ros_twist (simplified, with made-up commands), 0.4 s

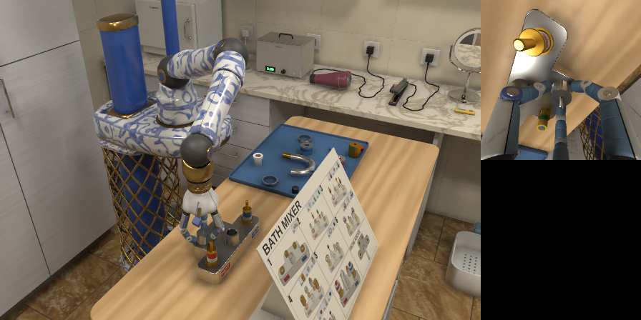R 430 -399 64, 0 1 -100, -100 0 0, 35, tips 0 -25 146, 22 14 146, -22 13 146. Base. Camera 959 -1096 810, -44 74 -52, 86 50 -2

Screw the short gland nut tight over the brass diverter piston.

twist: {linear: {x: -0.002, y: 0.002, z: 0.001}, angular: {x: 0.00, y: -0.02, z: 1.98}}
gripper: {position: 0.045}
thumb: {thumb_x: 0.000, thumb_y: -0.005, thumb_z: 0.003}
index: {index_x: 0.004, index_y: 0.000, index_z: 0.000}
middle: {middle_x: -0.003, middle_y: 0.000, middle_z: 0.001}
cmd_vel: {linear: {x: 0.000, y: 0.000}, angular: {z: 0.000}}
